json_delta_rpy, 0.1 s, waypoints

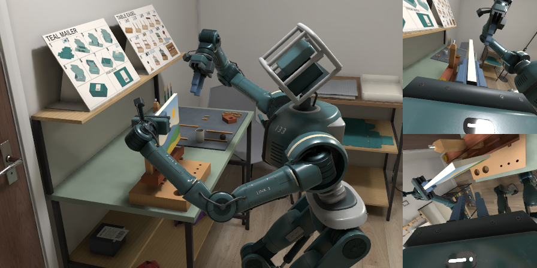R 384 -162 372, 29 50 -81, -41 -70 -58, 24. L 506 1 347, -28 -96 -4, -96 28 1, 13. Base. Camera 441 1317 835, -5 -92 -39, -100 6 -3

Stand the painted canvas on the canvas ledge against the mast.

{"right": {"position": {"x": -0.5, "y": 0.2, "z": -0.2}, "rotation": {"roll": 0.4, "pitch": -0.3, "yaw": 0.7}}, "left": {"position": {"x": -8.7, "y": -34.6, "z": -28.6}, "rotation": {"roll": -0.5, "pitch": 0.6, "yaw": -3.5}, "grip": 0.00}, "base": {"forward": -0.2, "left": -0.2, "turn_left": 0.0}}
